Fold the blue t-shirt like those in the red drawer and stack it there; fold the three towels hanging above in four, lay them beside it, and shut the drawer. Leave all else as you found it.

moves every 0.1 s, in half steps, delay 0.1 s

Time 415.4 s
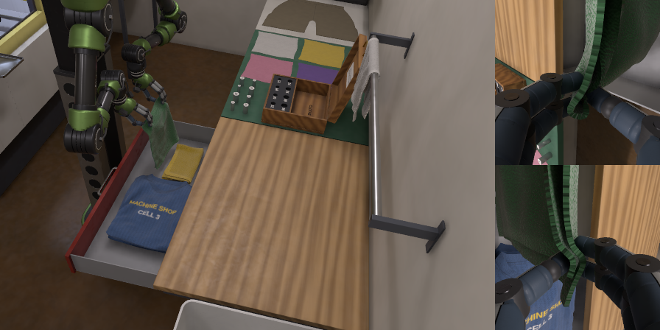C545 R423790589573568501568427501000t500490646i512505647m488504647e391735503 L432790629570569480434573519000t500515645i512497645m488498646e435740717

hold
hold
hold
hold
hold
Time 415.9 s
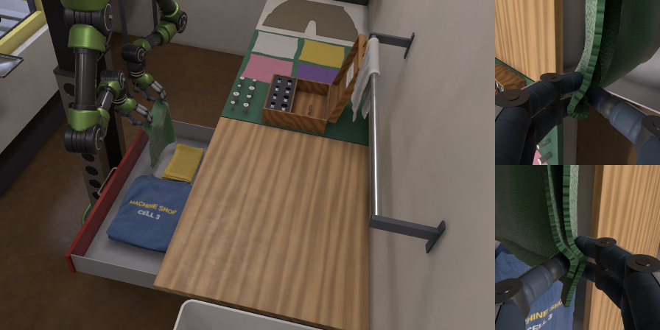C545 R423790589573568501568427501000t500490646i512505647m488504647e391735503 L432790629570569480434573519000t500515645i512497645m488498646e435740717

hold
hold
hold
hold
hold
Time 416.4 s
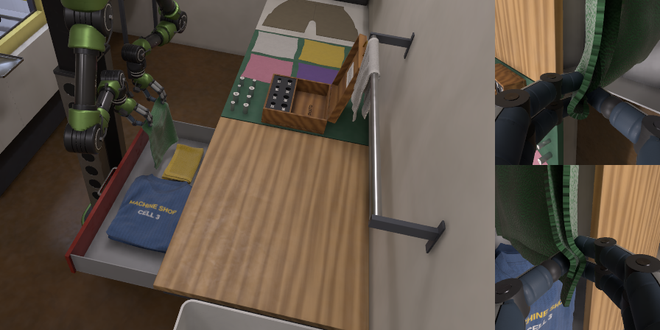C545 R423790589573568501568427501000t500490646i512505647m488504647e391735503 L432790629570569480434573519000t500515645i512497645m488498646e435740717

hold
hold
hold
hold
hold
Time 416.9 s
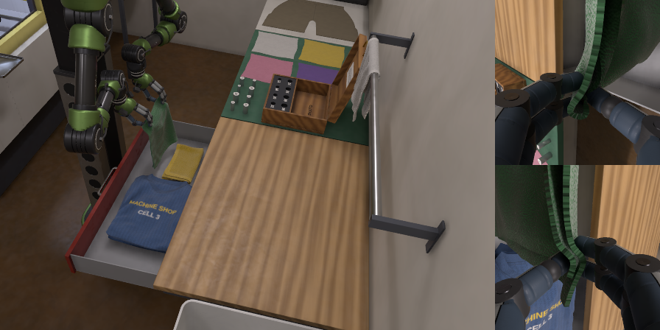C545 R423790589573568501568427501000t500490646i512505647m488504647e391735503 L432790629570569480434573519000t500515645i512497645m488498646e435740717

hold
hold
hold
hold
hold
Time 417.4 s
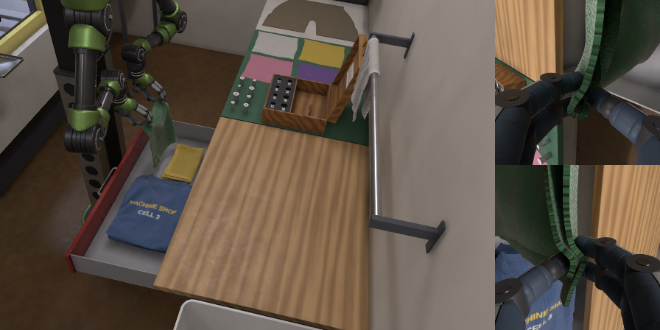C545 R423790589573568501568427501000t500490646i512505647m488504647e391735503 L432790629570569480434573519000t500515645i512497645m488498646e435740717

hold
hold
hold
hold
hold
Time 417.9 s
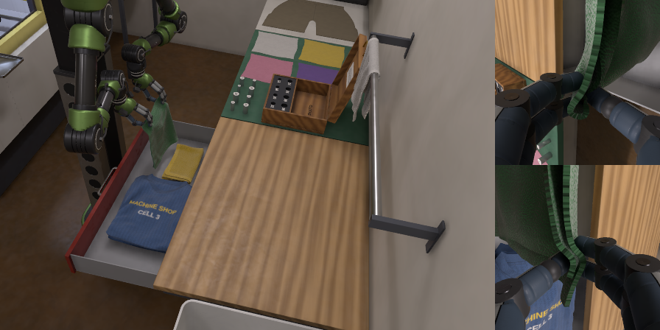C545 R423790589573568501568427501000t500490646i512505647m488504647e391735503 L432790629570569480434573519000t500515645i512497645m488498646e435740717

hold
hold
hold
hold
hold
hold
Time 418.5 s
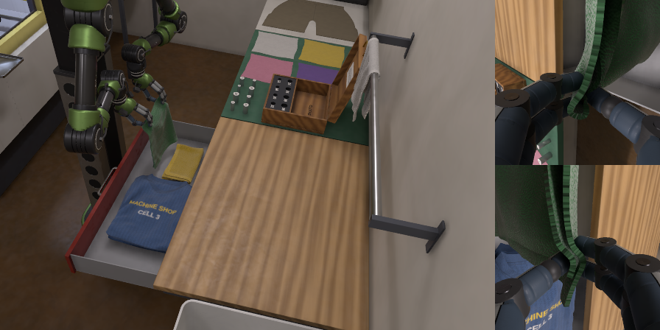C545 R423790589573568501568427501000t500490646i512505647m488504647e391735503 L432790629570569480434573519000t500515645i512497645m488498646e435740717

hold
R502506502 L502504500
R508512500498500502500 L506512499500500502500
R514520499499500504500 L514518497
R522522495 L522522495501500504500
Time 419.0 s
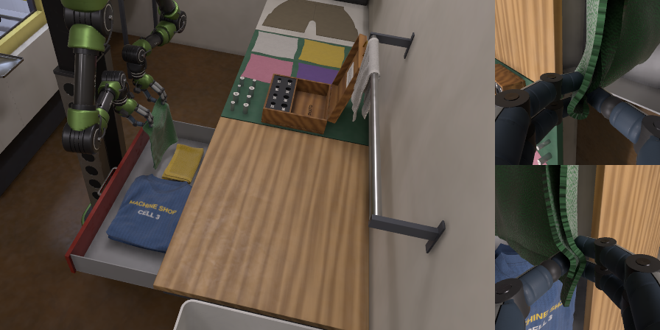C545 R424791589573569501569427501000t500490646i512505647m488504647e390735504 L432791629570569480434572519000t500515645i512497645m488498646e435740717

R529522494501498504500 L530522496
R537522492501498504500 L538522494501500504500
R543520491 L541520493
R545518490500500502500 L543518491501500504500
R545516490498500502500 L545516490
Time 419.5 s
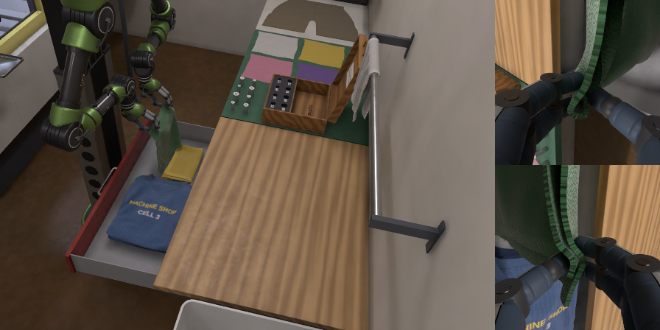C545 R431796588571571501571429501000t500490646i512505647m488504647e373736507 L440796627568571481432571520000t500515645i512497645m488498646e423740720

R547516490 L547516490
R547514490 L547514490
R547516490500500502500 L547516490500500502500
R545518490 L545518492
R545520490500500502500 L543520491500500502500
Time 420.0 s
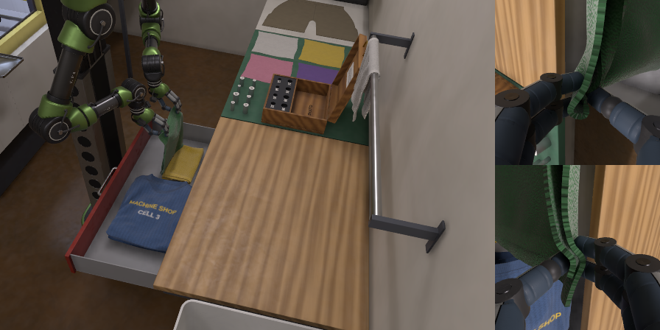C545 R440799586570572501572430502000t500490646i512505647m488504647e359738520 L448799625567572481431570520000t500515645i512497645m488498646e409742717

R541524491499500504500 L541524491501500504500
R541526491 L539528492
R537530492499502504500 L539530492501500504500
R537532492501500504500 L538532494501500504500
R533536493499500504500 L536534494503500505500
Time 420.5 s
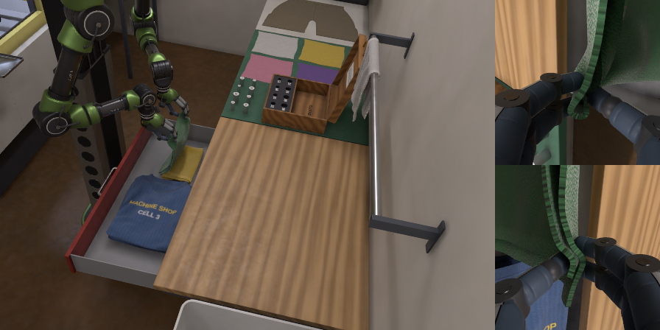C545 R449805584568574501574432501000t500490646i512505647m488504647e355742533 L458805623565573481429568520000t500515645i512497645m488498646e400744710

R533536493499500506500 L533536493501500506500
R531536493499500506500 L531538493501500506500
R533536493499500506500 L531538493501500506500
R531538493499500506500 L531536493504500507500
R531538493500500508500 L531536493504500507500
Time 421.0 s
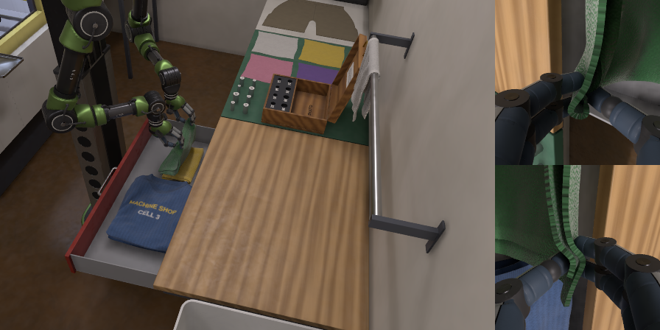C545 R456812583565576501576435502000t500490646i512505647m488504647e358746542 L465812622562576482427565521000t500515645i512497645m488498646e397747701

R529540494500500508500 L527538494502500508500
R525540495500500508500 L525540495502500508500
R520540496499500506500 L520540496502500508500
R514538497499500506500 L514538497
R508532498 L508534500501500506500
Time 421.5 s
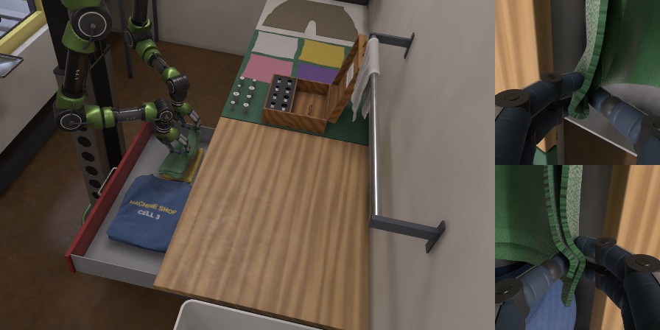C545 R462821582561580501580439502000t500490646i512505647m488504647e363750549 L470821621558580483423560522000t500515645i512497645m488498646e398750693

R504526499501500504500 L504526499
R500516500 L500516500
R500508500500500502500 L498508500
hold
hold
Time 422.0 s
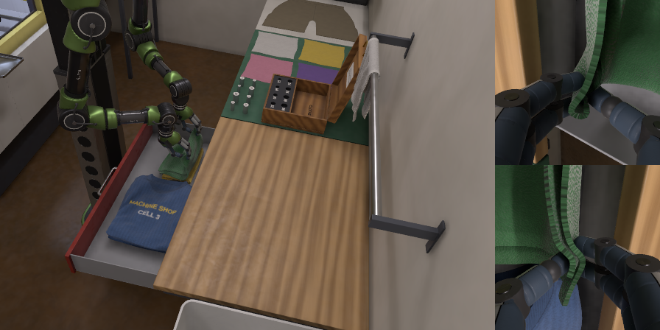C545 R463825581559581501581441502000t500490646i512505647m488504647e366751550 L471825621556581484422559523000t500515645i512497645m488498646e399751690

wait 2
R492500502500502498500 L497502503500500498500
R486504503499504496500 L491504504499502496500
R477508507501504494500 L483508506499504494500
R471510508500506492500 L477510509498506492500
R463514510500506490500 L473514510498506490500
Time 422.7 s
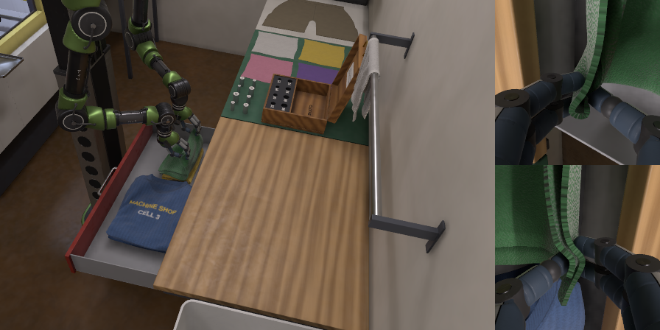C545 R461826582560580500580440500000t500490646i512505647m488504647e365750549 L470826621558580483424560523000t500515645i512497645m488498646e399751692

R459516511499508488500 L471516510496508489500
R459518511499508488500 L470520511496508489500
R459520511499506488500 L470520511496508489500
R460522513500506490500 L470522513496508491500
R460522513500506490500 L472522512496506491500
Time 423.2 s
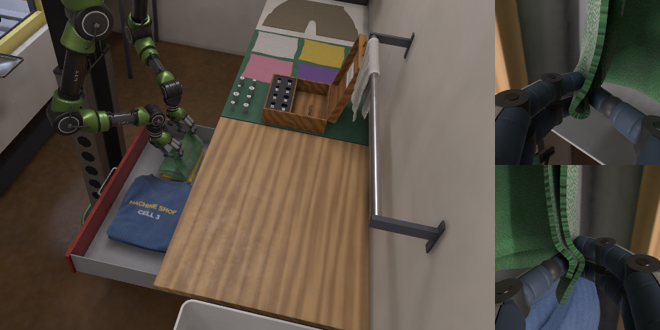C545 R453829584566575496575433497000t500490646i512505647m488504647e362747540 L464829623563575478430567525000t500515645i512497645m488498646e397748699

R462524514500506490500 L472524512496506491500
R462524514500506490500 L471524510496506491500
R464526514500506490500 L472526512496508491500
R464528512500506490500 L473528510496508491500
R466530511500506490500 L475530509496508491500
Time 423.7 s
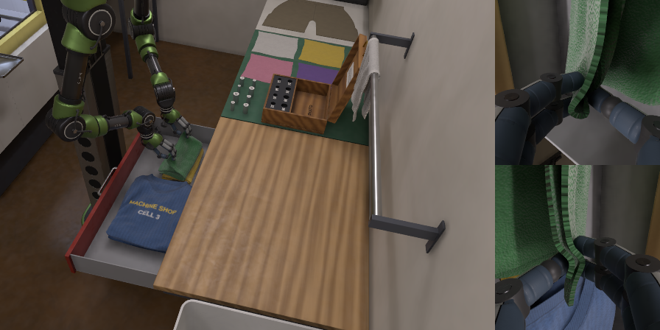C545 R446834587572569493569428494000t500490646i512505647m488504647e367746531 L458834625567569473436572526000t500515645i512497645m488498646e399746706

R468532511500506490500 L475532509496506491500
R471532510500506490500 L477532509496506491500
R475530509500504492500 L481530508496504493500
R481526506499504494500 L485526505497504495500
R485520505499502496500 L489520504497504497500
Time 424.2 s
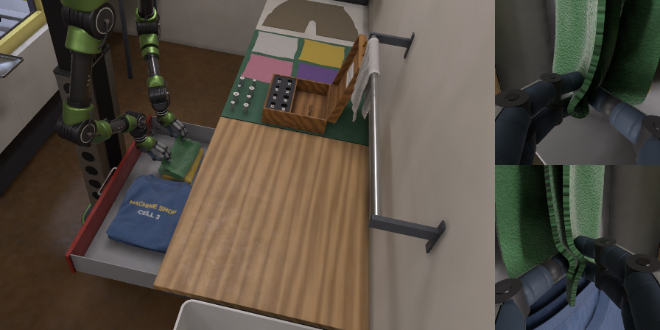C545 R439841589577563489563423491000t500490646i512505647m488504647e377747526 L454841627570564468442577527000t500515645i512497646m488498646e406745710

L492512502
R494506501
hold
hold
hold
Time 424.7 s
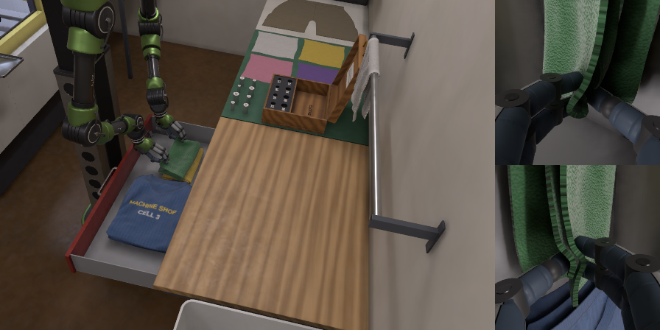C545 R438843590578562488561422491000t500490646i512505647m488504647e381748527 L452843627571562466444578527000t500515645i512497646m488498646e408745710

hold
R500500500500500498500t500524486i500482490m500482490 L500500500500500498500t500478489i500514492m500516491
Rt500511493i500495495m500495495 Lt500489495i500503497m500503496
Rt500495498i500509499m500509499 Lt500501500i500489501m500488500
Rt500489500i500514500m500514500 Lt500506501i500485501m500483501
Rt500488501i500514501m500515501 Lt500507502i500485501m500483501
Rt500491501m500511501 Lt500507501i500488500m500486500
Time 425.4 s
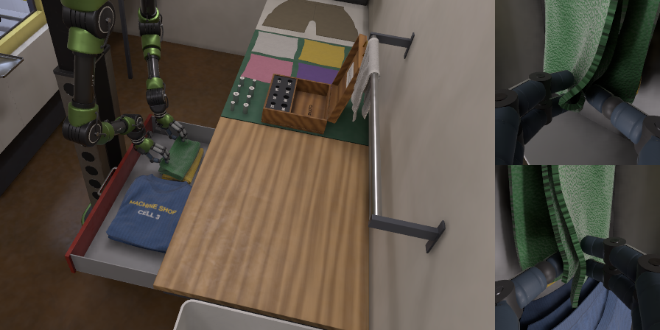C545 R438843590578561488561421491007t500487644i512511646m488511646e381748527 L453843627571562466444579527010t500516645i512488646m488489646e408745710

Rt500497500i500504500m500504500 Lt500503500i500496500m500495500
Lt500501500m500501500
Rt500501500i500499500m500499500 Lt500498500i500501500m500501500
Lt500494498i500503499m500503499
Lt500489497i500507498m500506498
Lm500507498
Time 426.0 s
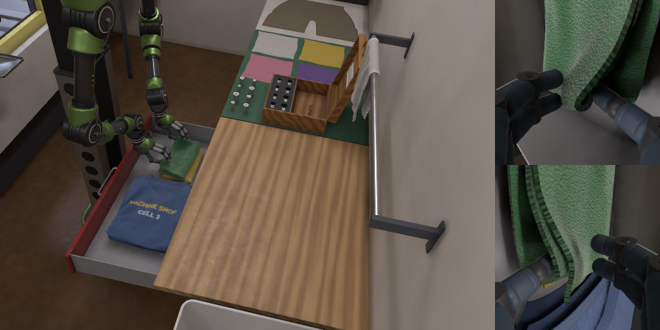C545 R438843590578561488561421491023t500479645i512520646m488520647e381748527 L453843627571562466444579527023t500520645i512480646m488480646e408745710

R494500501500500502500 L494500501500500502500t500495498m500505499
R488500503501500506500 L488500503503500505500t500499500i500502500m500502500
R478498503503500512500 L479498507506500511500t500501501i500501501m500500501
R468496505504500518500 L469496509507500515500t500502502i500499501m500499501
R462492504502500520500 L463490510508500519500
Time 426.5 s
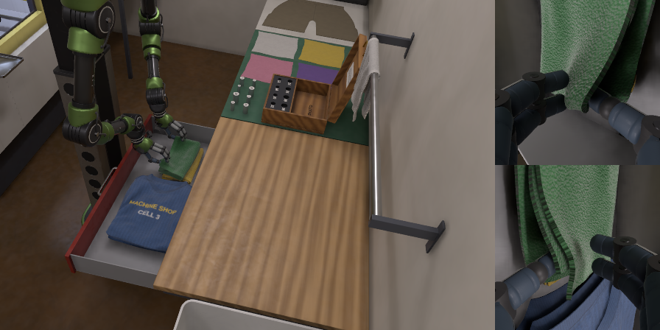C545 R437843590577563488562422491023t500479645i512519646m488520647e381748526 L451843627570563467443578527011t500513643i512484645m488485645e409745711

R459484507503500522500 L459484511508500521500
R460472506502498518500 L461472508508498517500
R466462505 L465462509506494511500
R474454502501496506500 L475456507503490503500m500499500
R484450499500496502500 L485450505500490500500t500506501i500497501m500497501
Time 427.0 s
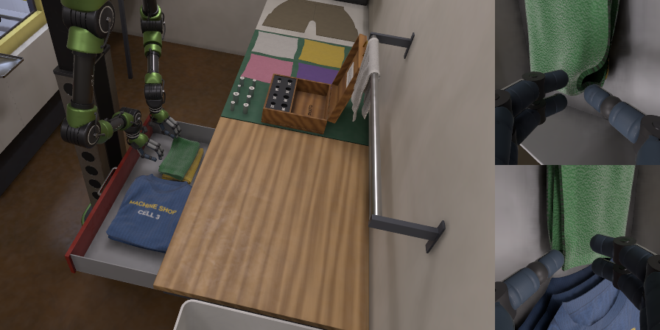C545 R428840591567573490573432490023t500479645i512519646m488520647e382746522 L443840630562574472433568531014t500514645i512484646m488484646e411744714

R491448498500496498500 L493448504500490498500
R497448495499496496500 L499446504499490496500
R503446495499494494500 L505446503499488494500t500502500i500499500
R507446492498494492500 L509448502496488493500m500499500
R511450494 L513450501496490493500
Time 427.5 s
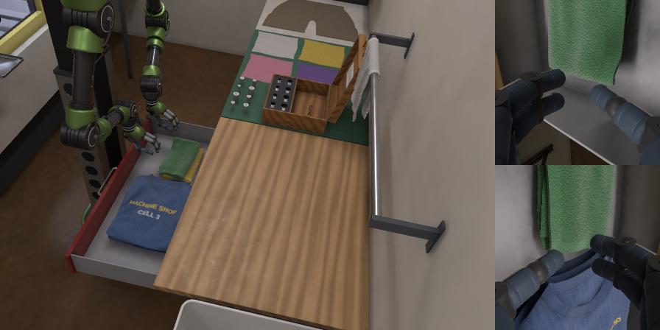C545 R426829591568573492572432492023t500479645i512519646m488520647e383743516 L441829631564573476432569526022t500520646i512481647m488482647e416741718

R514454491501496494500 L516456501499492494500
R517462492501496494500 L516462501499492494500
R515470493 L516470499
R511480494499498496500 L512478499499494496500
R505488497
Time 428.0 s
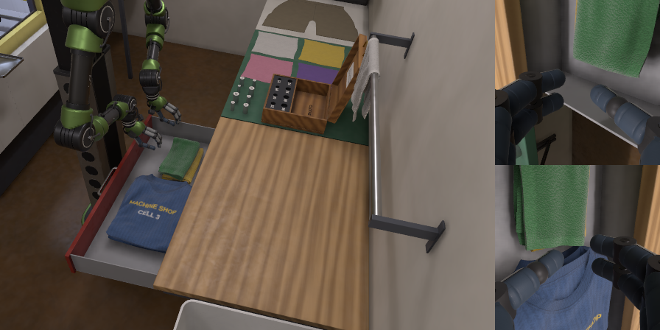C545 R429820589571570495570429494023t500479645i512519646m488520647e380741512 L445820631569570479433572520022t500520646i512481647m488481647e415740720

hold
L500498500500500500500
hold
hold
B501501500
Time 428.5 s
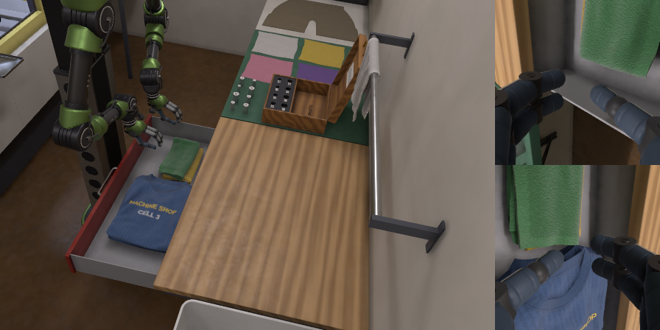C545 R430818589572569495569428495023t500479645i512519646m488520647e379740512 L446818631569569480434572519022t500520646i512481647m488481647e414740720

B508506500
B520514501
B532523501
L511504506 B538528501
B539528501
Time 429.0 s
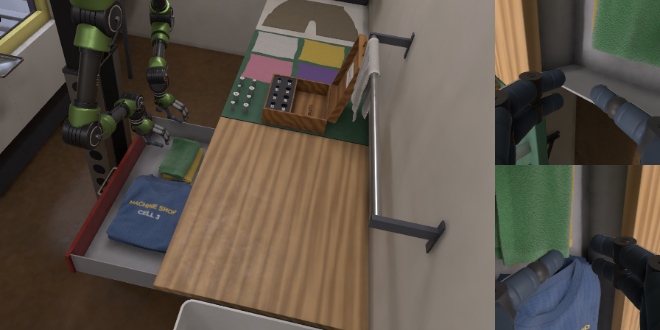C545 R440818593572569495569427495023t500479645i512519646m488520647e388740516 L456818636570569481434573519022t500520646i512481647m488481647e422740724

B532523501
B520514501
hold
hold
hold
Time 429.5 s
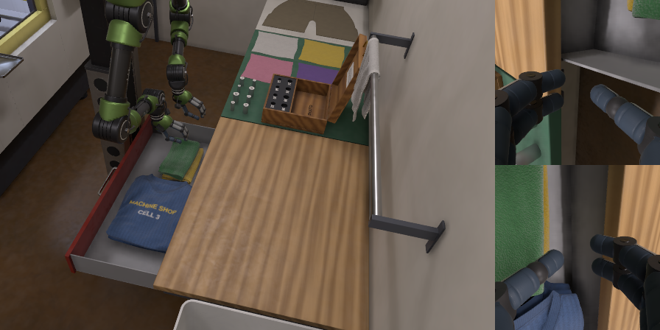C545 R455819600572570495569428495023t500479645i512519646m488520647e405740522 L471819643569569480433572519022t500520646i512481647m488481647e439740731

hold
hold
hold
hold
hold
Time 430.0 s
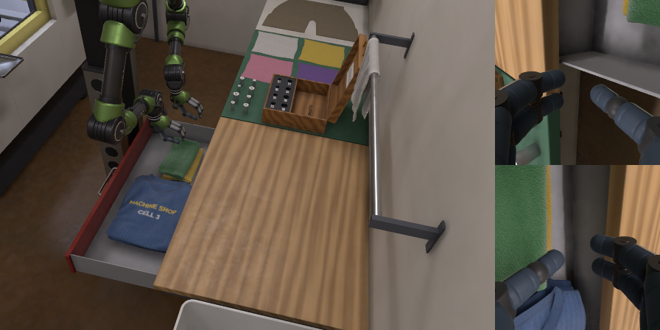C545 R454818599572569495569428495023t500479645i512519646m488520647e404740522 L469818642570569481433572519022t500520646i512481647m488481647e437740731

hold
hold
hold
hold
hold
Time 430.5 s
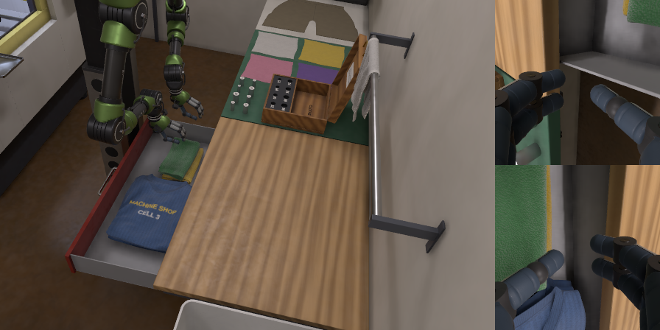C545 R454818599572569495569428495023t500479645i512519646m488520647e404740523 L469818642570569481434572519022t500520646i512481647m488481647e438740731

R508484498500500498500t500493500i500507500m500507500 L508484498500500498500t500506500i500494500m500494500
R518464496499502496500t500485500i500515500m500515500 L516464497499500496500t500515500i500485500m500485500
R531442492499502494500t500485500i500516500m500515500 L529442494499498494500t500516500i500484500m500484500
R543428489498504492500i500511500 L541428489498498492500
R560418485498504490500 L556418486498498490500
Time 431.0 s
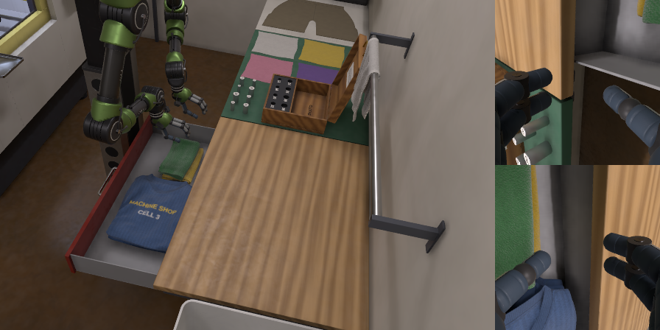C545 R457812599573568494568426495049t500466646i512533647m488532647e401740523 L473812641571568480435574518049t500534646i512468647m488468647e435740732

R574412483498504488500 L570412483498498488500
R583410479500502488500 L580410481498498488500
R589412477500502488500 L584412481498498488500
R591414477498502488500 L586414480498500488500
R595416476498504488500 L588418480498500488500
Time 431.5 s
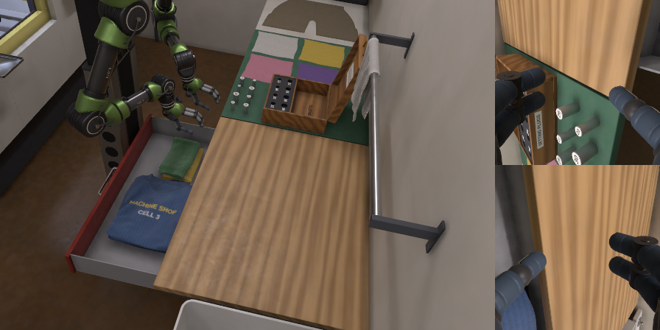C545 R473794595578562493562422494054t500464645i512535647m488535647e385740532 L488794637576562480440578516056t500537646i512464647m488464647e422741725

R598418478498504488500 L590420479498498490500
R597420476498504488500 L592420479496498491500
R597420476498502488500 L592420479496498489500
R597420476498502488500 L592420479498498488500
R597420476500502488500 L592420479498498488500
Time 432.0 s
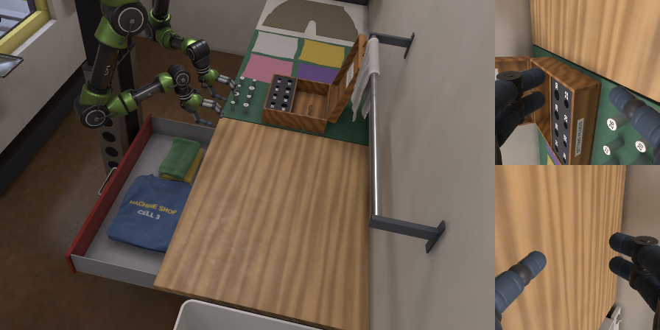C545 R493777590582556490556417494054t500464645i512535647m488535647e383746551 L507777633580556479446583514056t500537646i512464647m488464647e417748709

R597420476500504488500 L592420479498498488500
R597422476500504488500 L592422479498500488500
R598422478498502488500 L592420479498500488500
R596420478498502488500 L590420479498498488500
R596420478498502488500 L590420479496498489500
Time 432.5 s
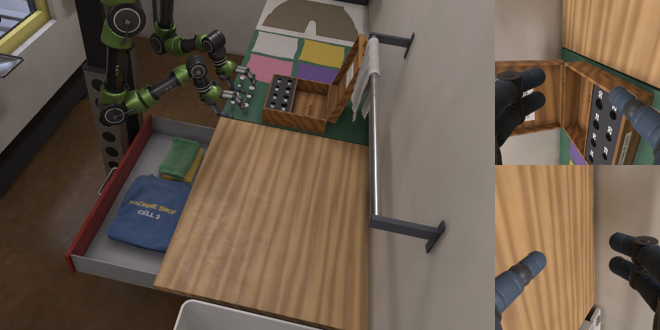C545 R512762585586550489549413494054t500464645i512535647m488535647e398753565 L524762629584550478452587512056t500537646i512464647m488464647e428754692

R595420476500502488500 L590420479496498489500
R595418476500502488500 L590420479496500489500
R594418479500502488500 L588418480498500488500
R594418479498502488500 L588418480498498488500
R592416479498504488500 L588416480498498488500
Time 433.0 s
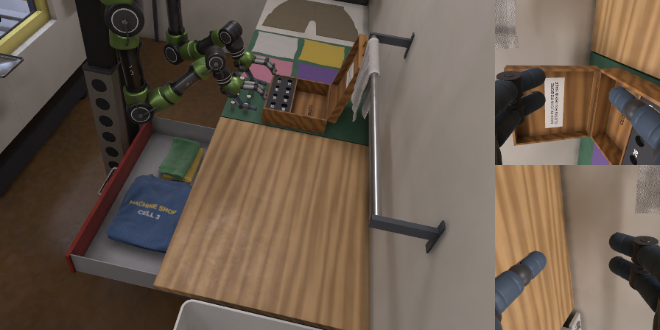C545 R535744580590542488541409494054t500464645i512535647m488535647e421755572 L546744624588542478459591510056t500537646i512464647m488464647e445755677

R592416479497502486500 L588416480496498489500
R592416479500502488500 L588416480496500489500
R592416479500502488500 L588416480498500488500
R592414479500502488500 L588416480498500488500
R590414479498502490500 L586416480498498488500
